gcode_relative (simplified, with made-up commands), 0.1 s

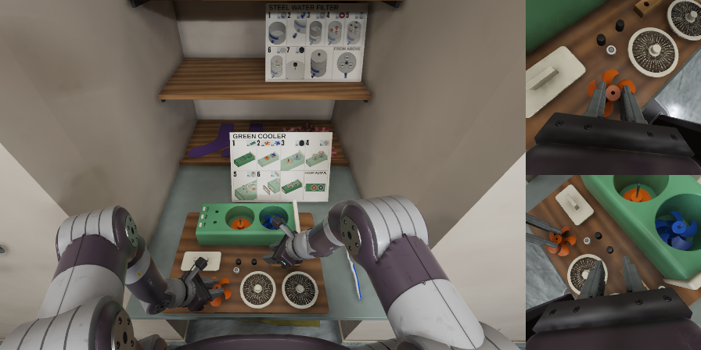R 398 -27 109, 29 50 -81, 87 -49 0, 34. L 319 148 41, 38 -48 -79, -79 -62 -1, 28. Base. Camera 24 0 816, 72 0 -69, 0 -100 0

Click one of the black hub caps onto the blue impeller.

T1 G91 G1 X3.1 Y7.9 Z-6.6
T2 G91 G1 X5.3 Y-1.4 Z15.4 A0.0 B0.0 C0.0 S0.0
